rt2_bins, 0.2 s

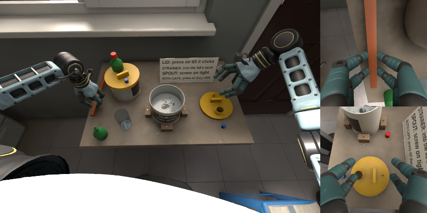R 539 -149 134, -16 55 -82, 96 27 -1, 69, tips 19 -43 130, 19 43 131, -19 43 131, -19 -43 131. L 407 381 33, 0 0 -100, 14 -99 0, 9, tips 19 10 130, 19 -15 130, -19 -13 131, -19 12 130. Base. Camera 121 16 579, 51 11 -85, 21 -98 0

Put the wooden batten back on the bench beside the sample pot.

0 128 128 128 128 128 128 95 128 128 128 128 128 128 128 128 128 128 128 128 125 121 158 119 135 138 255 128 128 128 128 128 128 128 128 128 128 128 128 128 128 128
